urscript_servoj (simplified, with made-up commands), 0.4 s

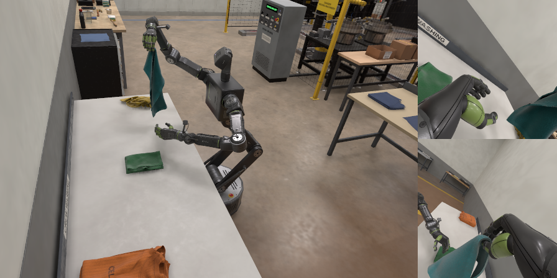R joints 116 23 -42 51 111 -90 -22, 492 -93 1416, 14 49 -86, 25 82 51, 0, tips 16 43 122, 21 58 125, 4 58 125, -12 54 122, -28 56 109. L joints 55 72 -72 115 49 7 112, 493 158 1022, 13 -99 -7, -99 -13 1, 45, tips 15 -17 124, 21 -77 125, 4 -77 125, -13 -78 122, -28 -79 110. Torso joints 384. Base. Camera 802 1637 2001, -32 -75 -58, -94 34 8
right: servoj([2.0160, 0.4043, -0.7277, 0.8873, 1.9350, -1.5765, -0.3798])
right: rq_move(255)
right: set_thumb([0.016, 0.043, 0.122])
right: set_index([0.021, 0.058, 0.125])
right: set_middle([0.004, 0.058, 0.125])
right: set_ring([-0.012, 0.054, 0.122])
right: set_little([-0.028, 0.056, 0.109])
left: servoj([0.9529, 1.2653, -1.2601, 2.0070, 0.8588, 0.1257, 1.9550])
left: rq_move(136)
left: set_thumb([0.015, -0.017, 0.124])
left: set_index([0.021, -0.077, 0.125])
left: set_middle([0.004, -0.077, 0.125])
left: set_ring([-0.013, -0.078, 0.122])
left: set_little([-0.028, -0.079, 0.110])
set_torso([0.384])
set_base([0.000, 0.000, 0.0000])

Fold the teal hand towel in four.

right: servoj([2.0616, 0.3141, -0.6980, 0.6730, 1.9869, -1.6886, -0.5396])
right: set_thumb([0.017, 0.053, 0.118])
right: set_index([0.021, 0.050, 0.122])
right: set_middle([0.004, 0.056, 0.123])
left: servoj([0.9407, 1.2148, -1.2905, 1.9652, 0.8383, 0.1808, 1.9504])
left: set_index([0.021, -0.076, 0.125])
left: set_little([-0.028, -0.080, 0.110])
set_base([0.000, 0.000, -0.0002])
